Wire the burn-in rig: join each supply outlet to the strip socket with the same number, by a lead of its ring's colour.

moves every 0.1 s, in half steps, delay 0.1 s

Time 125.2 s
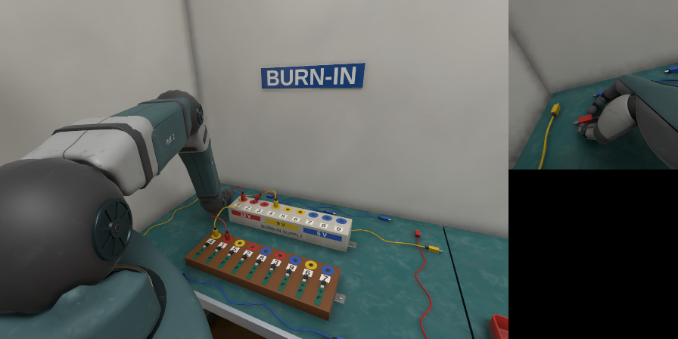C523 R455625476446556563576500565011t516529624i516565626m506544574e461523378

Ri500492499
Rt499505500i500493500
Rt499505500i501494500
Rt499503500
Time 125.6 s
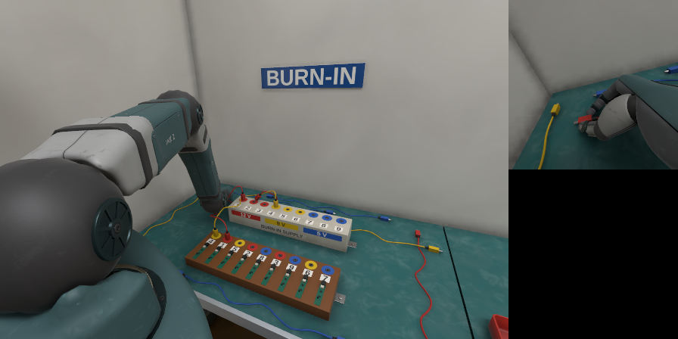C523 R455625476446556563576500565004t516532625i516559626m506544574e461523378

Rt499506498i501493498
Rt499510496i501489495m500500497
Rt500514495i502486494
R501498502495498494500m500500497
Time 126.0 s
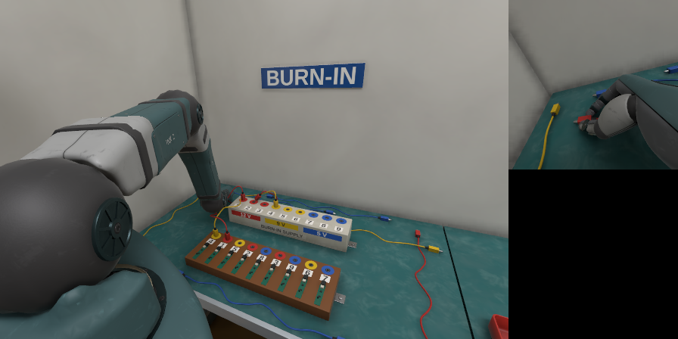C523 R455625476446556563576500565002t517533625i516556625m506544572e461523378

R500490503490494490500m500500497
R500482503485490484500t499512496i501490496m500500497
R498476501481488479500t499508498i501494498m500500497
R498474501480486478500t499506498i501495499m500500497
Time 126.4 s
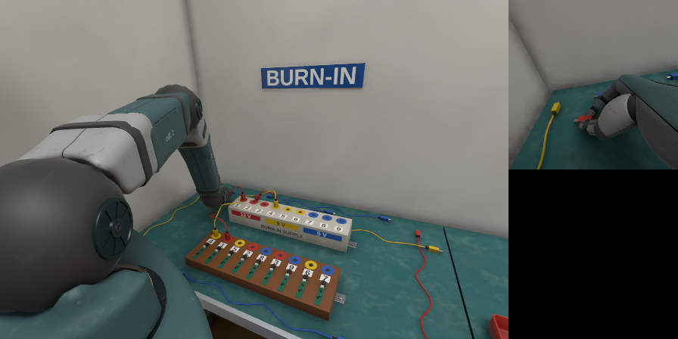C523 R455623476449565556573499569001t516534624i516556625m506544569e461517377

R498474504478484479500m500500497
R496474505480484480500
R498476504481484482500t500507498i501493497
R500482503486486485500i501493498
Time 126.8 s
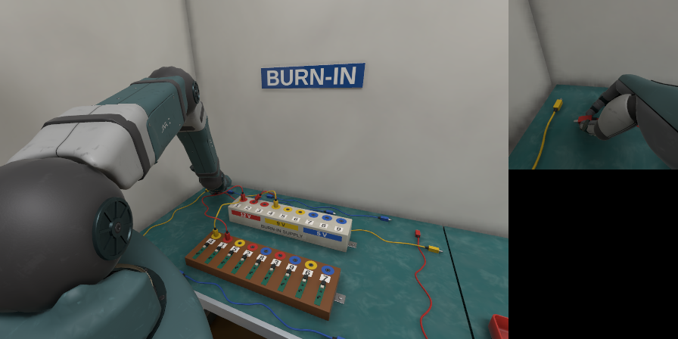C523 R455618477454580539564499577002t516534624i516557626m507544566e461510376

R500488503490490490500i501494498
R498494501
hold
R500498500500500500500
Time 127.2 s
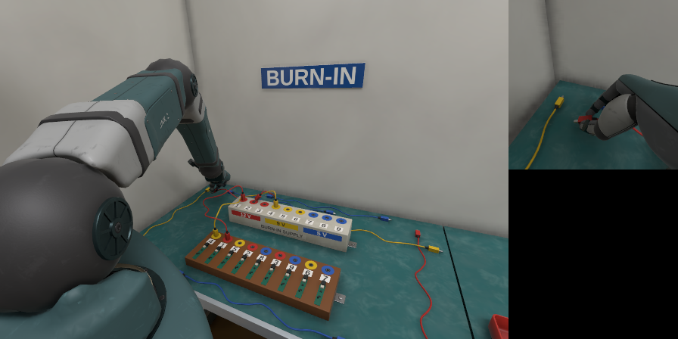C523 R455616477457585532560500580002t516534624i516557626m507544565e461509376

hold
hold
hold
R499478498500496497500t501508498i501492498
R498454497501492492500t501510497i501490497m500501499
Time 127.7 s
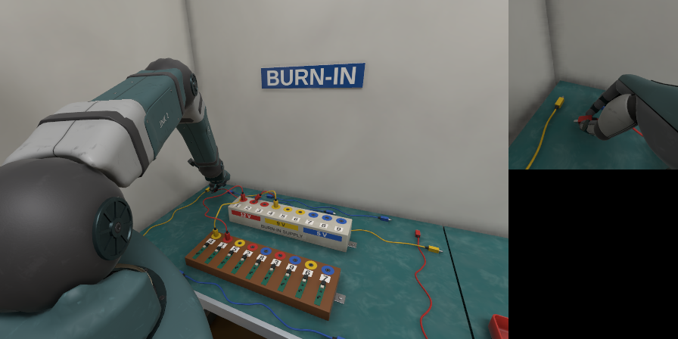C523 R455615477458585531559499581002t516534624i516557626m507544565e461507375

R496424495503488488500t501511497m500501498
R496402495503484485500i502490496
R496388495504482482500t501512497i502489496
R495384494504482479500t501511497i502490497m500500499
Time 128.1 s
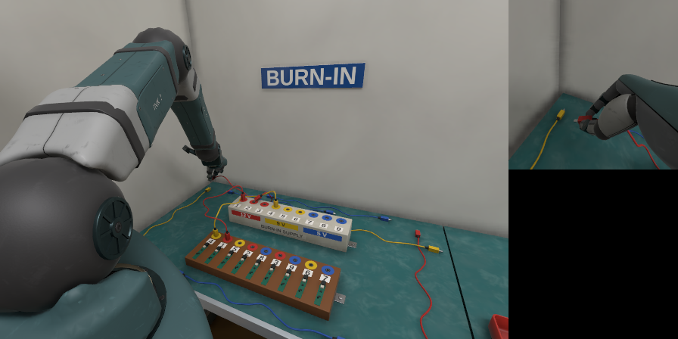C523 R454596476465589530550491586002t516534624i516556625m507545564e460492370

R495384494504482479500t501512496i502489496
R494384495504482479500t501514495i502486495
R494386495502482480500t500511497i501490496
R492386493502482480500
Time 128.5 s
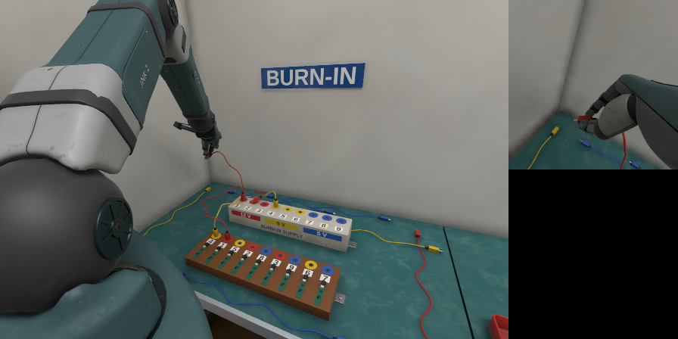C523 R454571474474592528536482592002t517534624i516556626m507545563e459477361

R492386493505482481500
R495386494505484481500
R495386494504484479500
R494386495504482479500
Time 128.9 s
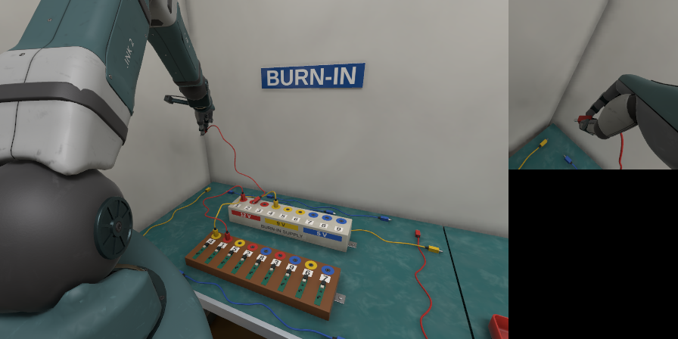C523 R453547473485594529521474594002t517534625i516556625m507545563e458466351

R491388495504482479500
R485396497504482479500
R467432503506478478500
R453474511506476478500
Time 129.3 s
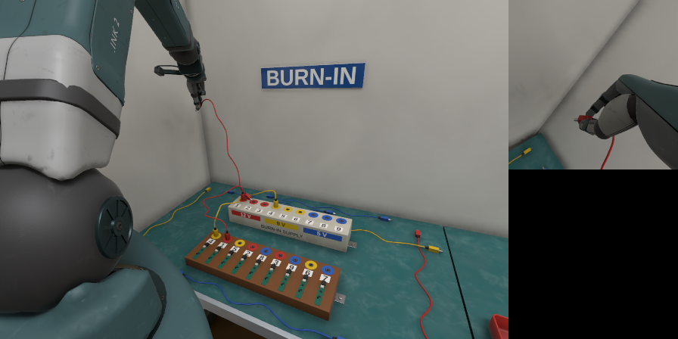C523 R450527472495595531503469595002t517534625i516556625m507545563e457461344

R454508513505480484500
R462524509503486488500
R474542500505486486500
R490556487507484479500
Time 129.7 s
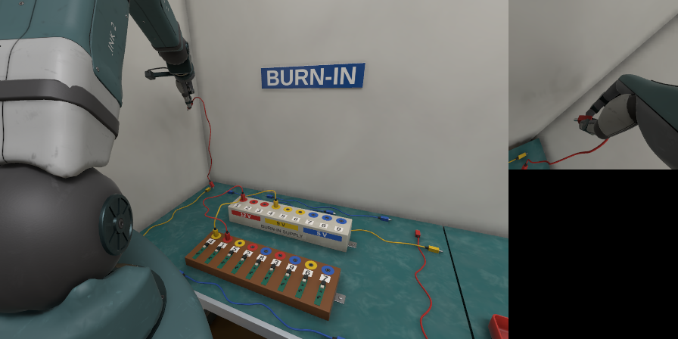C523 R442531474502594534487467593002t517534625i516556625m507545563e454463347

R527562469507488477500
R562556452506494478500
R581548442506498478500
R586546441506500478500
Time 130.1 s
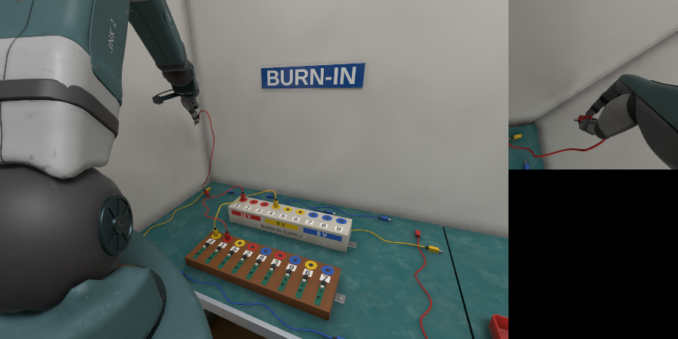C523 R453543466516591539475465591002t517534625i516556625m507545563e457460344

R586548444503500478500
R587550443503500478500
R589548441503502478500
R589548441503502478500
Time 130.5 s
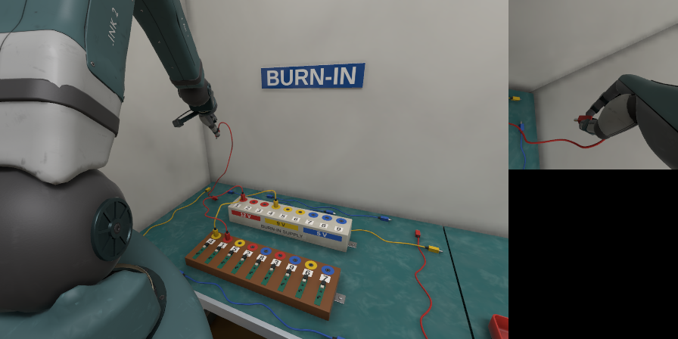C523 R471553454530586542470467590002t517534625i516556625m507545563e462458340

R588548444502502476500t501512496i502489497
R585554447500504477500t501511496i502491497
R573570454498504481500
R557586463499504486500t500510497i501490497
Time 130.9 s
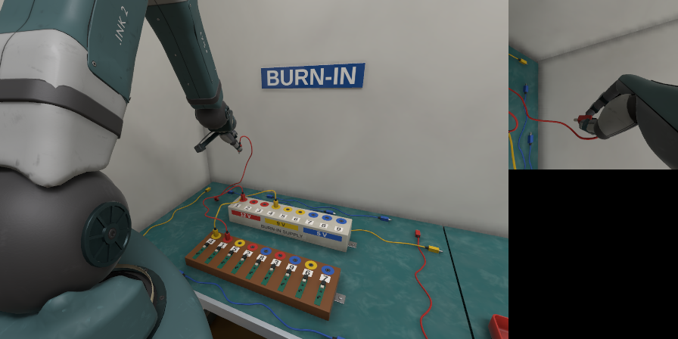C523 R488565443545579542467471590002t517534624i517557626m507545563e467460342

R535600480500502490500
R517608492
R506606498
R502598499
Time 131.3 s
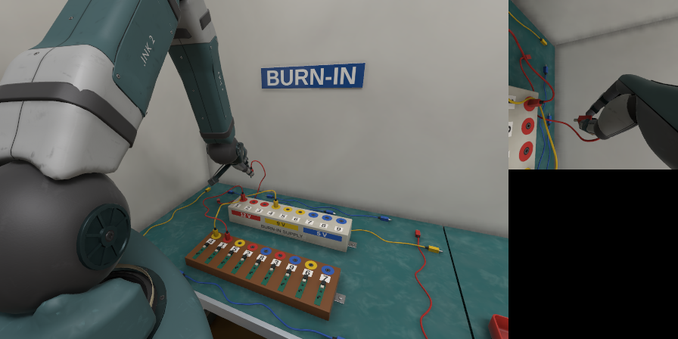C523 R493587440548577541467473590002t517534624i516557626m507545563e472472355

R500580497
R499556498
R499530498
hold
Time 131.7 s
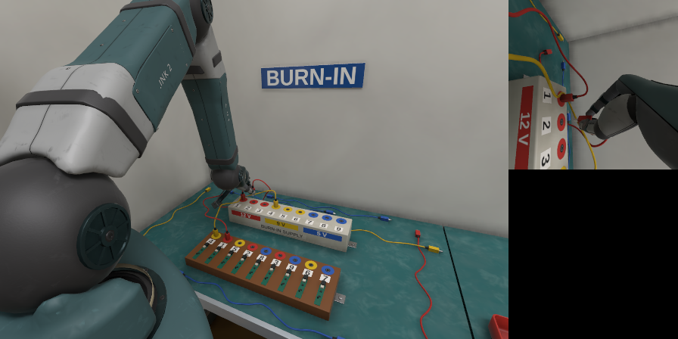C523 R493600440548577541467473590002t517534624i516557626m507545563e473482362

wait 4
R500498500
hold
hold
hold
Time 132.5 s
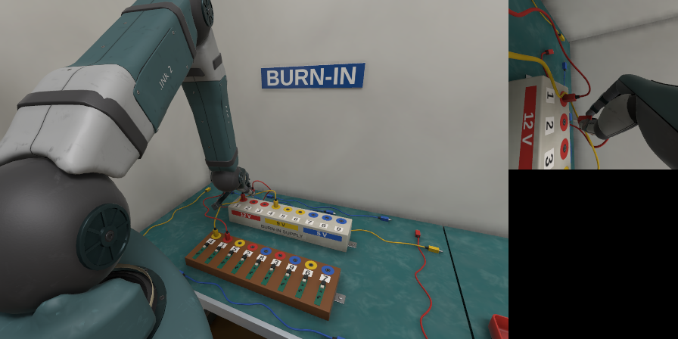C523 R493599440548577541467473590002t517534624i516557626m507545563e473482362

R500506503492496493500
R499514506487492490500
R499518506490494490500
R498520501
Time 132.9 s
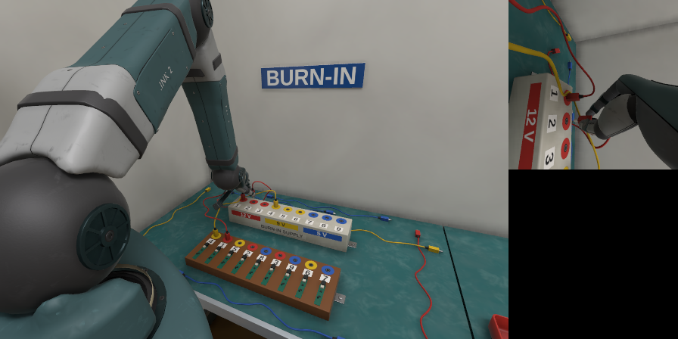C523 R493602441551577538462480590002t517534624i516557626m507545563e473483363

R500518500
R502514499500500500500
R502510499
R500510497
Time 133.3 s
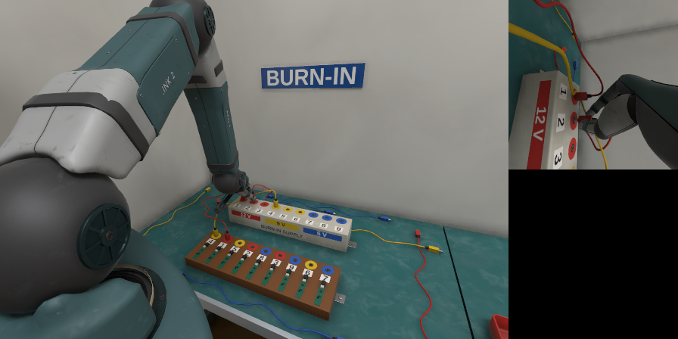C523 R493605441551577538462480590002t517534624i516557626m507545563e473485364

Rt500511496i502488495
Rt501513496i503486495
Rt501515495i503484493
Rt502517494i503482492
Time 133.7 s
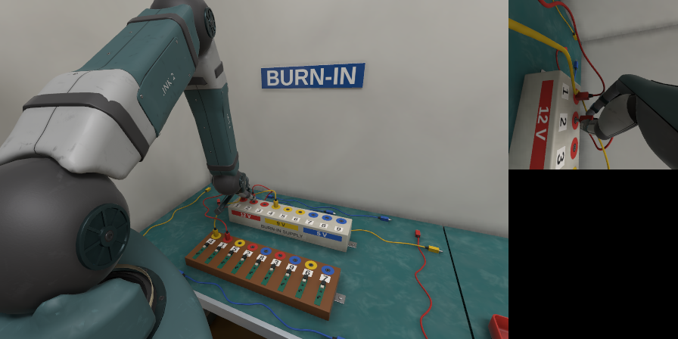C523 R493605440551577538462480590001t516535624i517556626m507545563e474485365

Rt502519493i503480491
Rt503521492i504479491
R500506500t503525490i505475488
R502508499t503526489i504474487
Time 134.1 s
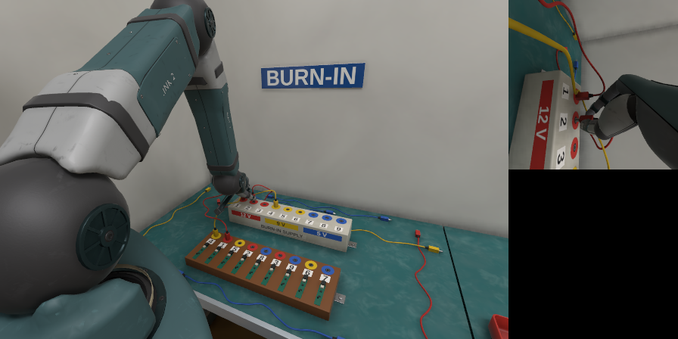C523 R493605440551577538462480590000t515535624i516556625m507545563e474486365

R502512499t504526489
R502514499i505474487
R502514499
hold
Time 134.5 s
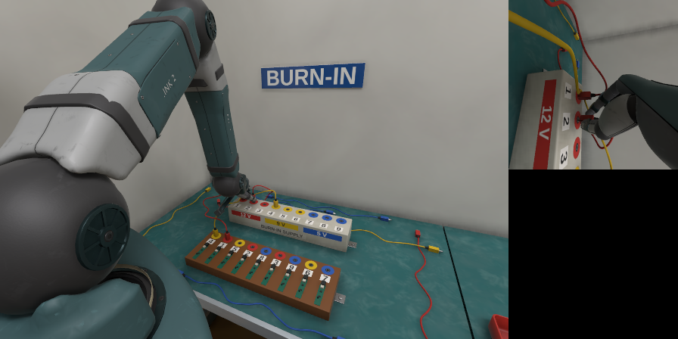C523 R493606440551577539462480590000t515536624i516556625m507545563e474487365

hold
hold
R500512500t506529487i506470484
R500516500t507532485i507467482
R502518499t507533484i507467481
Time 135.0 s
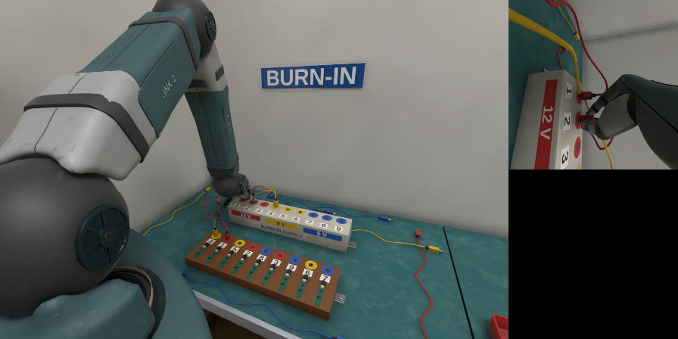C523 R493607440551577539462480590000t515536624i516556625m507545563e474487366

R502518499
hold
hold
R502506499
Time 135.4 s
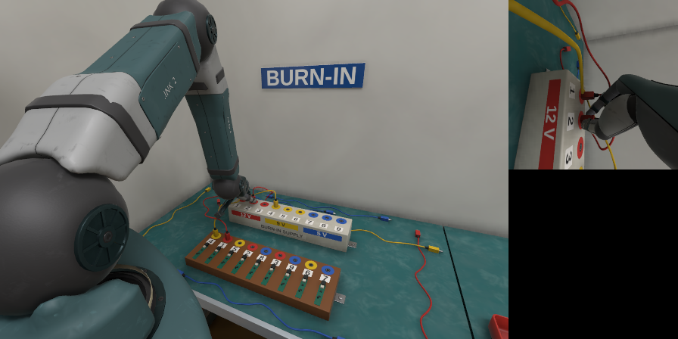C523 R493608440551576539462480590000t514536623i516556625m507545563e474488366

R502498499t506525489i505474487
R502498499t502509497i502491497
Rt499499500i500501500
Rt499497500i499503500
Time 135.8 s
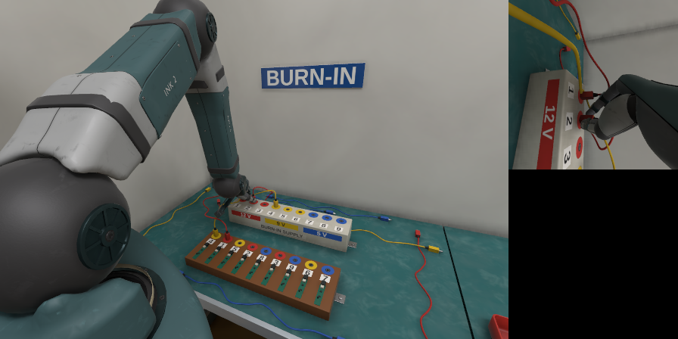C523 R493607440551577538462481590001t515536624i517558626m507545563e474487365

Rt499495500i499504500
Rt500491500i499509499m500498503
Rt500493500m500499503
Rt500496501i499505500m500499507
